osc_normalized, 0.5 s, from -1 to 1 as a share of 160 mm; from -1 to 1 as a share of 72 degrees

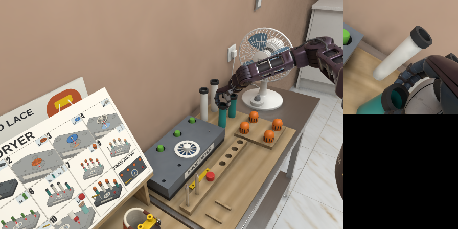R 468 -494 129, 0 1 -100, 83 -56 0, 35, tips 13 15 104, 20 62 105, 5 63 105, -8 33 52, -18 33 47. Base. Camera 322 514 794, 30 -77 -57, -95 -31 -8

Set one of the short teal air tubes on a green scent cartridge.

[0.023, 0.033, 0.228, 0.002, -0.001, 0.014, 0.51, 0.000, 0.000, 0.000, 0.000, 0.000, 0.000, 0.000, 0.000, 0.000, 0.001, 0.005, -0.022, -0.001, 0.007, -0.018, 0.000, 0.000, 0.000]
